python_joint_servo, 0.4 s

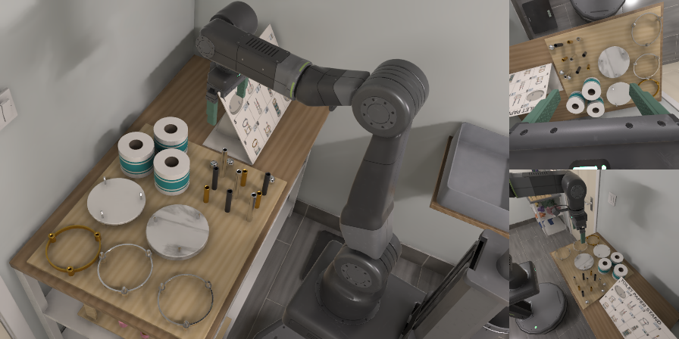R joints 1 19 73 0 88 -1, 511 -76 1231, 0 0 -100, 0 100 0, 110. Torso joints 515. Base. Camera 54 685 2066, 27 -58 -76, -83 -54 11
arm.servo_j([0.021, 0.329, 1.276, 0.000, 1.538, -0.021])
arm.gripper.move(0.110)
torso.move(0.515)
base.move(0.000, 0.000, 0.000)

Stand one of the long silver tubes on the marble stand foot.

arm.servo_j([0.019, 0.324, 1.279, -0.001, 1.538, -0.019])
base.move(0.015, -0.017, 0.000)
